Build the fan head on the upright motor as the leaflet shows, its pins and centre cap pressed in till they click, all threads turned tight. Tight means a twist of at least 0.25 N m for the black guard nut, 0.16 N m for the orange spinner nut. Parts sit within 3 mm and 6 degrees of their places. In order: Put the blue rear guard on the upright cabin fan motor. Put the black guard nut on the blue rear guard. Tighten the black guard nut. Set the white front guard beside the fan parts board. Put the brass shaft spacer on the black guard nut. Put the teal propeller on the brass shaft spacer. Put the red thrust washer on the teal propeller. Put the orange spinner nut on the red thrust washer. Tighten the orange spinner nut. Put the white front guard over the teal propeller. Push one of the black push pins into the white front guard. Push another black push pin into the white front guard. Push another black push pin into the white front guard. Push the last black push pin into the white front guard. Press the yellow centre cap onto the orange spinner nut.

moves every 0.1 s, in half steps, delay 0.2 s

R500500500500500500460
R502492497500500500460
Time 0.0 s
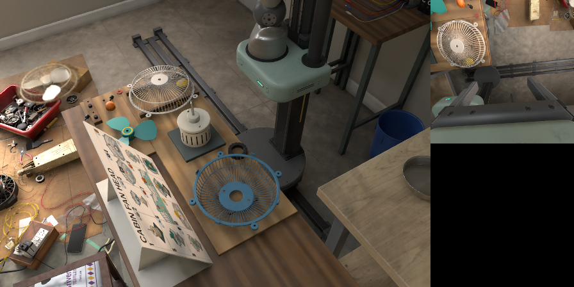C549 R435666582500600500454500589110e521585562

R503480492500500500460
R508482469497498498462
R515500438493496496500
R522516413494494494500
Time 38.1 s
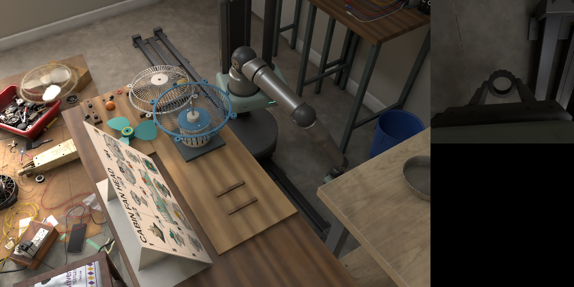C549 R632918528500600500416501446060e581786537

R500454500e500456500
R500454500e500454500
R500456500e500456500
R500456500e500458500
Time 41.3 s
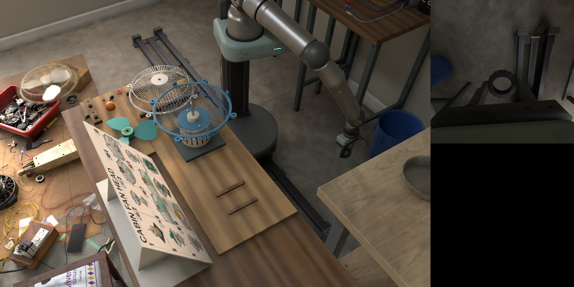C549 R633841528500600500416501446060e581709536

R500476500e501476503
R500482500e498482499
R499488502e501488498
hold
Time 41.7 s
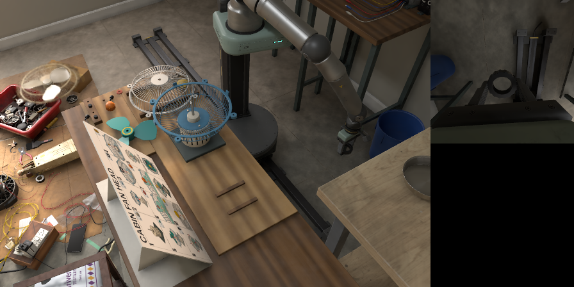C549 R633836528500600500416501446060e581704537

hold
hold
hold
R498480499500490500500
R495458497500478500500
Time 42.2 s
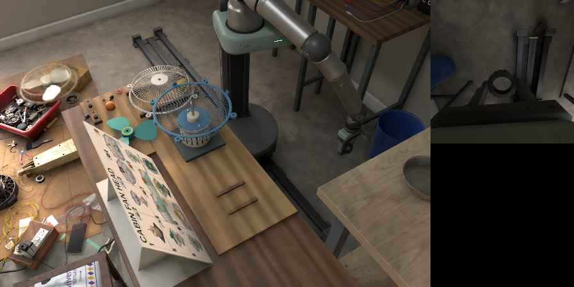C549 R633835528500600500416501446060e581703537

R491434496500464500500
R489418498502454501500
R489406495502450501500
R488404497500446500500e473418472
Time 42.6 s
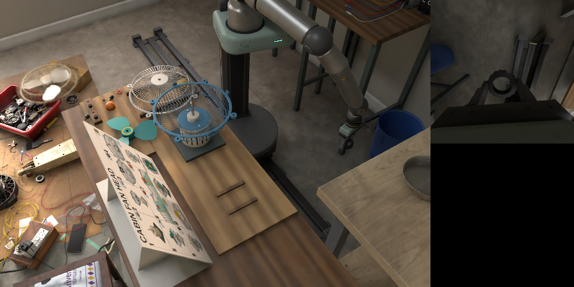C549 R631822527500600500432501427060e579689532

R488402497499444502500e466422475
R488402497499446502500
R488402497502446501500
R485402497502446501500
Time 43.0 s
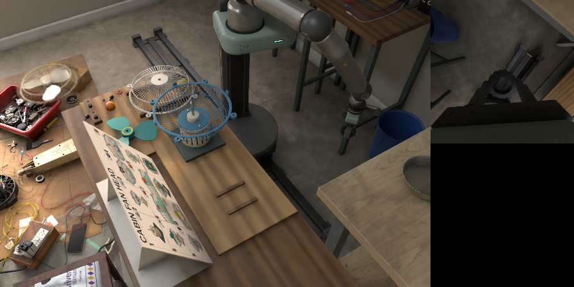C549 R628801527500600500467500405060e572671527

R484404494500446500500
R484404494500446500500
R482406495502446501500e446440491
R480406494502446501500e443446491
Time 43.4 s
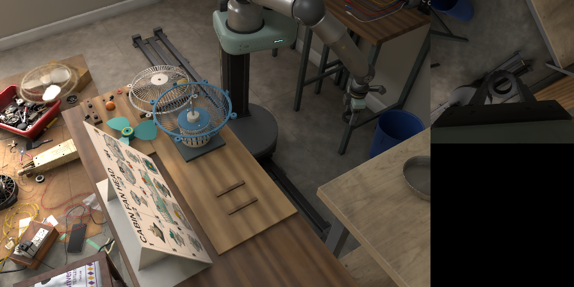C549 R625779526500600500509500400060e563655525

R478406493500448500500e443444496
R476406493500448500500e444444501
R471406493500448500500e442446504
R471406493502448501500e439452505
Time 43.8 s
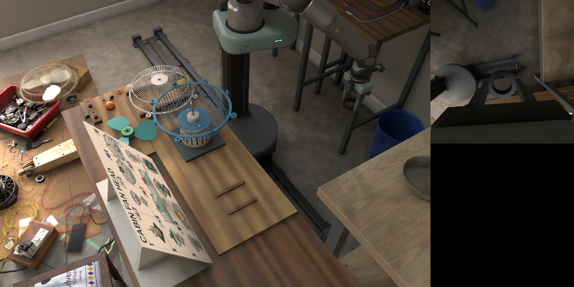C549 R621761524500600500543500410060e553645524

R469406492502448501500
R468408491500446500500
R466408489500448500500
R468408491500448500500e438464514
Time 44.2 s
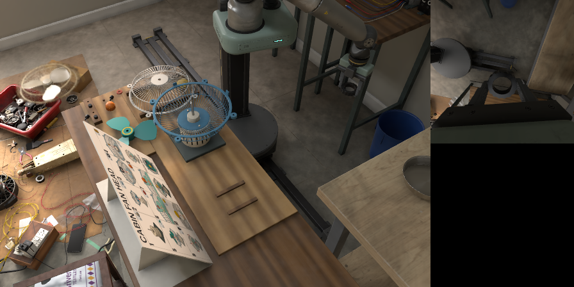C549 R613738522500600500578500437060e536631526

R468408491502448501500e438470514
R467408492502448501500e441472516
R468408491500448500500e445474518
R466408489500448500500e447478518
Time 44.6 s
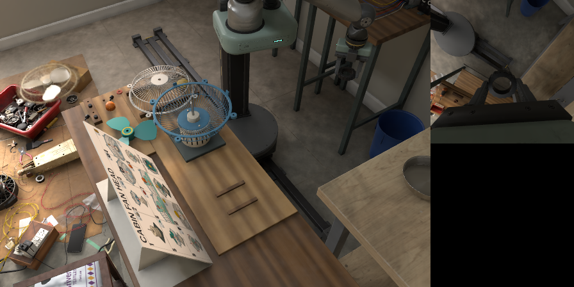C549 R606717520500600500596500472060e523623529

R466410489500448500500
R468414491500450500500
R474424492502456501500
R478438493502464501500
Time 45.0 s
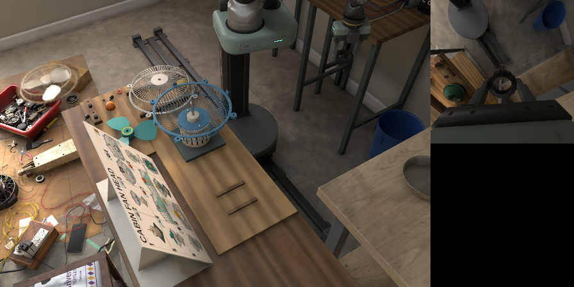C549 R599700518500600500600500507060e514619532

R484456494500474500500
R489472498500484500500
R496486499500492500500
hold
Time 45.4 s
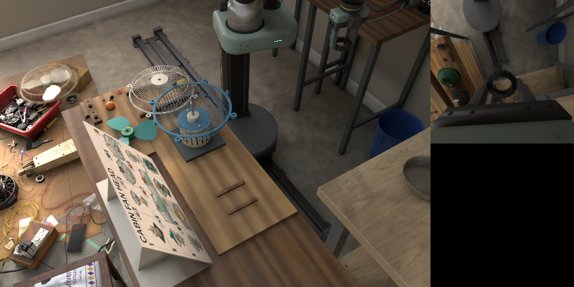C549 R595687517500600500595500532060e507617535

hold
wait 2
B501500500
B507502500
B518506500
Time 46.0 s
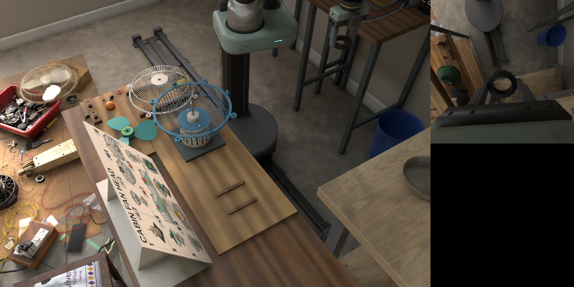C549 R595686517500600500594500533060e507617535

B531509500
B542512500
B550515500
B556516500
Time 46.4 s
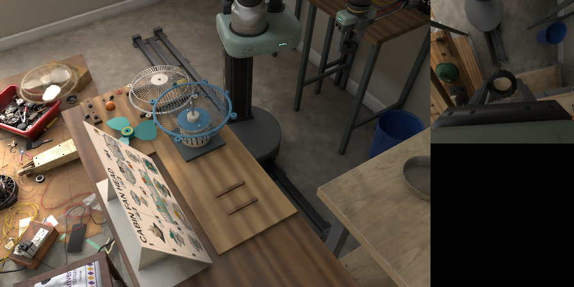C549 R599686508500600500594500533060e510617529

B559517500
B559517500
B556516500
B551515500
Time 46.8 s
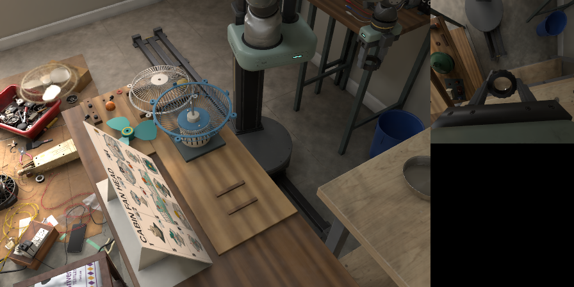C549 R612686486500600500595500533060e522617507

B543513500
B533509500
B521506500
B509503500
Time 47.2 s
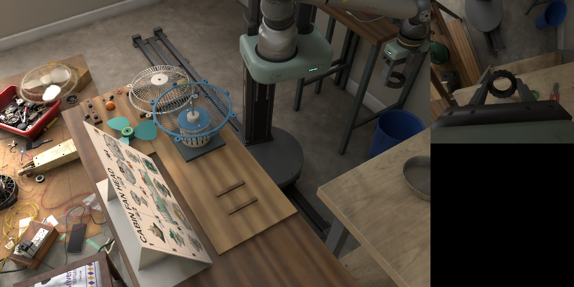C549 R623686466500600500594500533060e534617486

B501500497
B498500490
B499500482
B501500474
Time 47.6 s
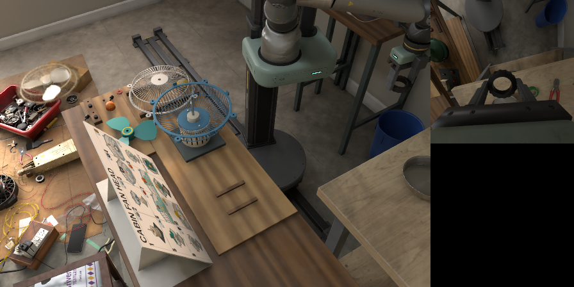C549 R623686462500600500595500532060e536617481

B501500467
B500500460
B500500453
B500500446
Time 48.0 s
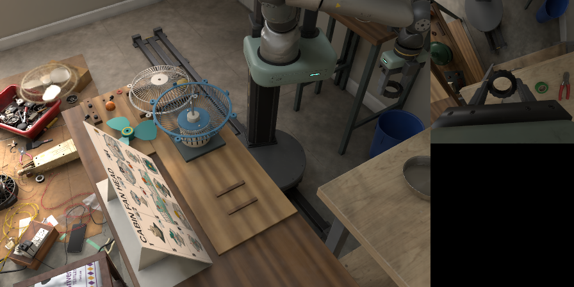C549 R613686455500600500598500522060e527617483

B500500441
B500500436
B500500431
B500500427
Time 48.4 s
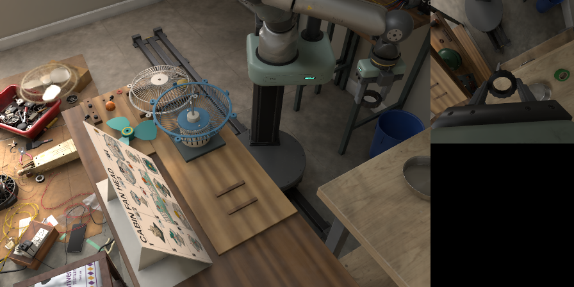C549 R593686446500600500600500505060e513617488

B500500424
B500500421
B500500419
B500500418
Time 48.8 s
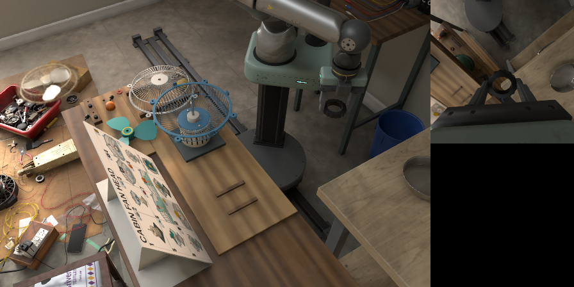C549 R564686439500600500598500481060e497617498

B500500417
B500500418
B500500419
B500500421
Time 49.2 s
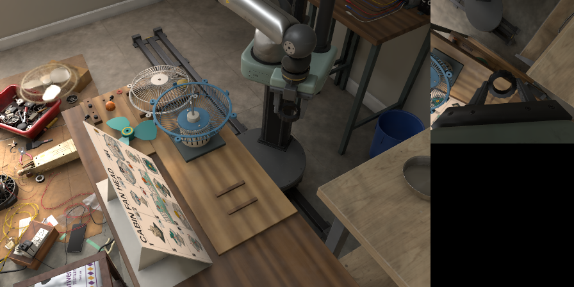C549 R533686439500600500590500457060e483617513

B500500423
B500500426
B500500430
R500500500502500501500 B500500435
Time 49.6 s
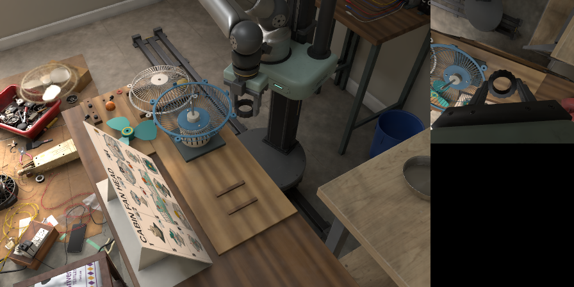C549 R504686446500600500578500437060e473617530

B500500440
B500500446
B500500452
B500500459
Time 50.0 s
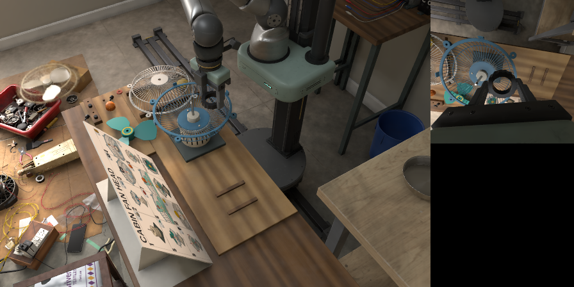C549 R483686456500600501565500424060e468617545

B500500466
B500500473
B500500480
B500500488
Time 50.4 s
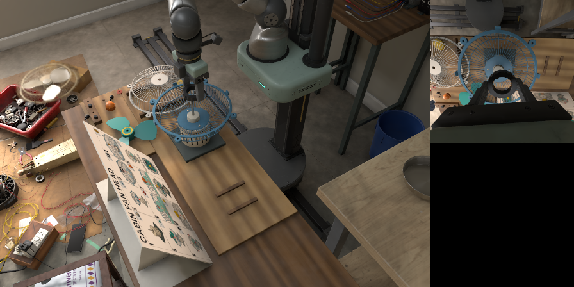C549 R472686464500600501556500417060e467617553

hold
hold
R500502500
R500516500
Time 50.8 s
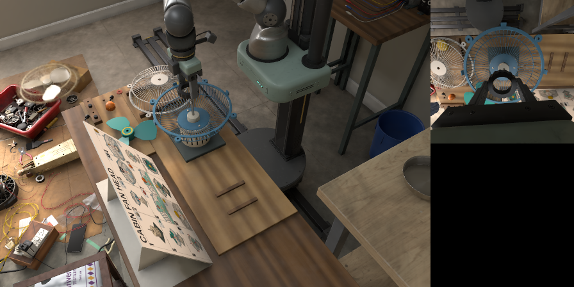C549 R470686466500600501554501416060e467617555

R502530501
R503542499
R503548499
R502548501
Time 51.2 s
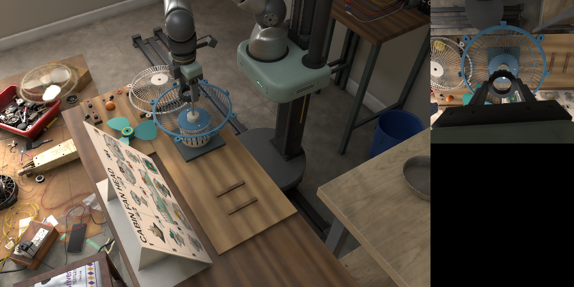C549 R470692466500600501554501416060e465618554

R501546503
R500544500
R500542500
R500532500e488516497
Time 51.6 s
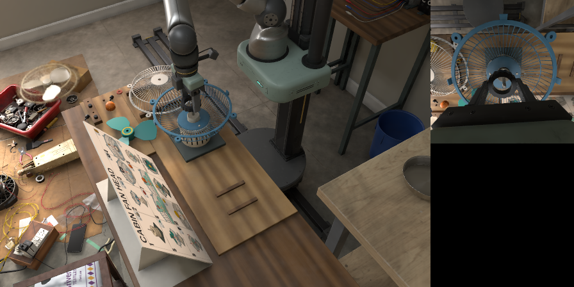C549 R470701466500600501554501416060e464621553

R500522500
R500512500
hold
hold
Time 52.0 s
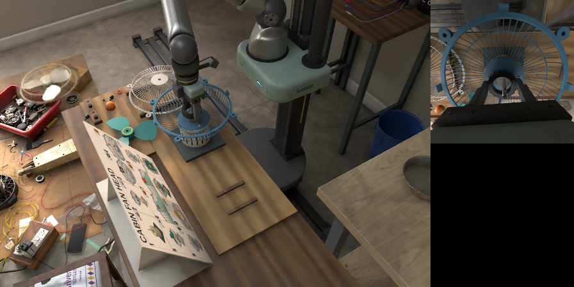C549 R470708466500600501554501416060e461624552

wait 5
R499500502
hold
hold
hold
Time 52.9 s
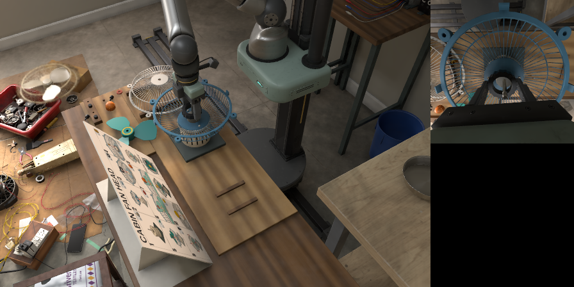C549 R470708466500600501554501416060e461624552

R504504498499500502500
R505508496
R504510498
R501512498
R500512500
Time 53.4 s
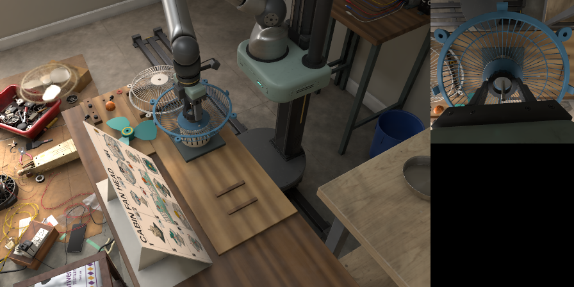C549 R471709465499600500554501416060e461624551

R500510500
R499508502
hold
hold
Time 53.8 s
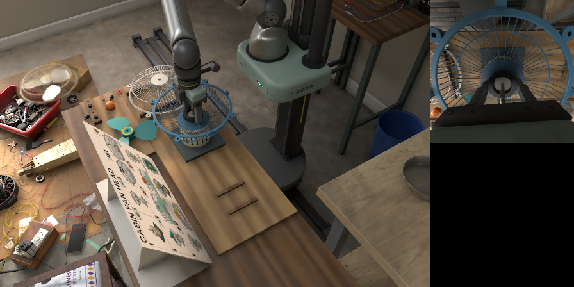C549 R471711465499600500554500416060e461625551

hold
R499500502500528500500
R498500503500558500500
R498500503500582500500e522472493
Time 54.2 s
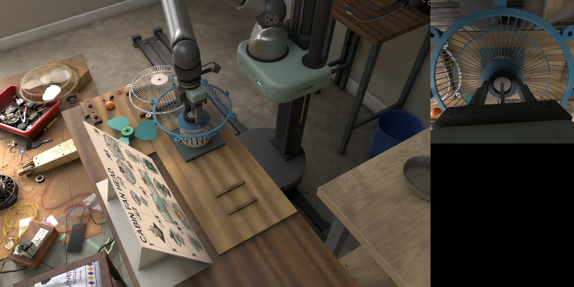C549 R471712465499600500547500412060e461624550

R498500503500596500500
R498500503500604500500
R498500503500606500500e535462487
R498500503499604502500
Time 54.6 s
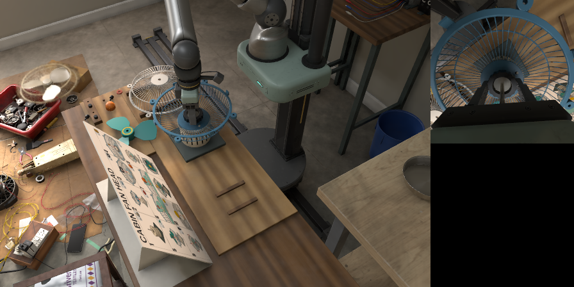C549 R471712465500600500492500400060e465619549

R498500503499604502500
R498500503499604502500e536466486
R498500503501604503500
R499500504501604503500
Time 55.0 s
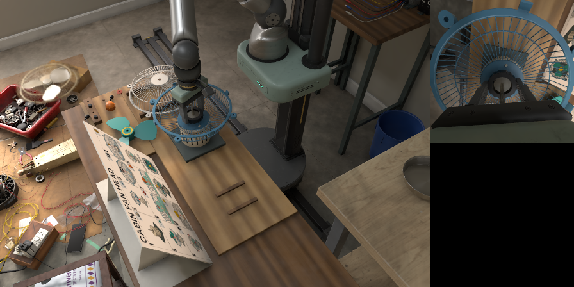C549 R471712465500600500424500435060e473611545

R499500504501604503500
R499500504502604501500e537476481
R499500504502604501500
R499500504502604501500
